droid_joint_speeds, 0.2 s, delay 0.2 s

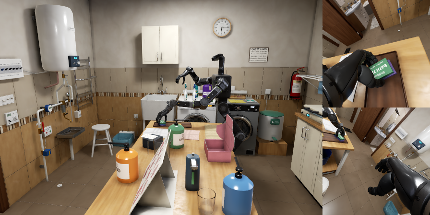R joints 66 57 -34 119 78 -78 18, 450 -201 1212, 21 15 -97, 79 55 26, 64, tips 15 7 124, 21 87 125, 4 86 125, -12 88 121, -27 89 109. L joints 47 34 -22 54 34 -58 21, 639 439 902, 6 -11 -99, -93 -37 -1, 63, tips 16 -7 124, 21 -86 125, 4 -85 125, -13 -86 121, -27 -89 109. Torso joints 373. Base. Camera 474 2521 1537, 8 -97 -23, -100 -8 -1

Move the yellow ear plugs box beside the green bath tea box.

[0.00, 0.00, 0.00, 0.01, 0.00, 0.00, 0.01, 0.33, 0.000, 0.000, 0.000, 0.000, 0.000, 0.000, 0.000, 0.000, 0.000, 0.000, 0.000, 0.000, 0.000, 0.000, 0.000, -0.15, 0.29, 0.12, 0.55, 0.29, -0.34, -0.16, 0.34, 0.000, 0.000, 0.000, 0.000, 0.000, 0.000, 0.000, 0.000, 0.000, 0.000, 0.000, 0.000, 0.002, 0.013, 0.001, 0.000, 0.000, 0.000, 0.00]
